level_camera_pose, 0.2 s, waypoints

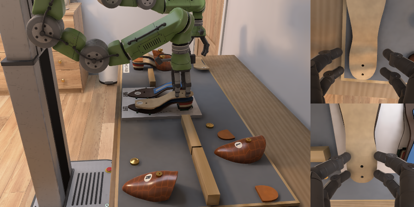R 99 469 965, 6 100 0, -10 1 100, 38, tips 19 -26 146, 18 28 147, -18 28 147, -18 -30 147. L 230 513 1514, 3 99 -17, -99 0 -15, 67, tips 19 42 146, 18 -41 147, -18 -41 146, -18 41 146. Base. Camera 565, 0 48 88, 100 -1 0
R525617491506600500490501600038t500500500i500500500m500500500r500500500 L558628628503599483401500485067t500500500i500500500m500500500r500500500 B500500500

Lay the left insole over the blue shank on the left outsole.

R525618491504600500490501600023t500513496i500480494m500479493r500523494 Lt500499500
